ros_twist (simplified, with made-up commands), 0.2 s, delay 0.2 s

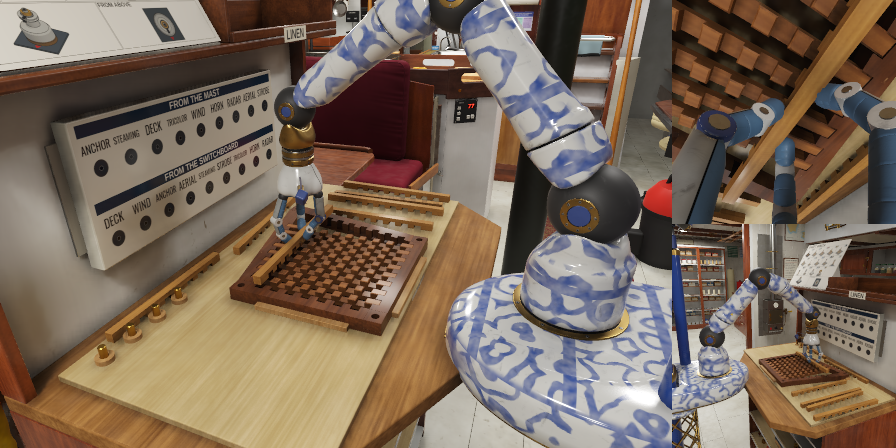R 549 -74 66, 1 -2 -100, 100 -1 1, 35, tips 0 -8 147, 29 18 148, -29 18 147. Base. Camera 143 677 487, 37 -83 -43, -92 -39 -2

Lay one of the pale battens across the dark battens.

twist: {linear: {x: -0.001, y: 0.002, z: -0.006}, angular: {x: 0.03, y: -0.03, z: -0.02}}
gripper: {position: 0.020}
thumb: {thumb_x: 0.000, thumb_y: 0.000, thumb_z: 0.000}
index: {index_x: 0.000, index_y: 0.000, index_z: 0.000}
middle: {middle_x: 0.000, middle_y: 0.000, middle_z: 0.000}
cmd_vel: {linear: {x: 0.000, y: 0.000}, angular: {z: 0.00}}
